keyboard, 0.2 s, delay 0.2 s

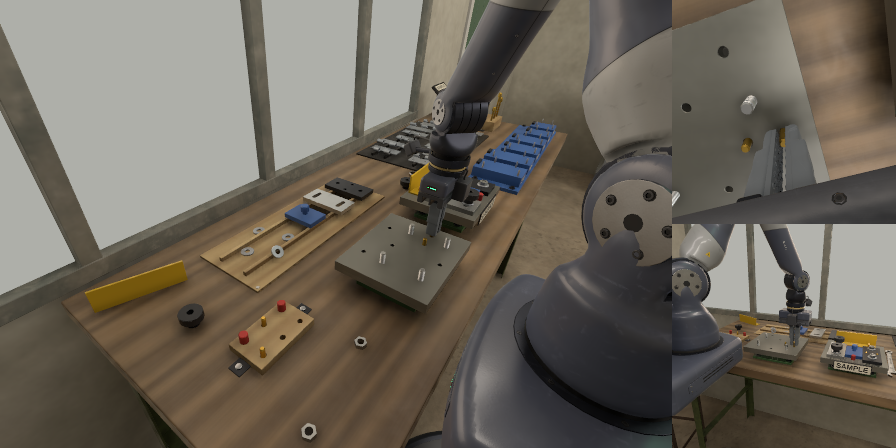R 199 367 563, -1 100 0, 59 1 80, 6. Base. Camera 438, 1 54 84, 100 -2 0

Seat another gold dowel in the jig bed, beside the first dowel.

> r1 z10
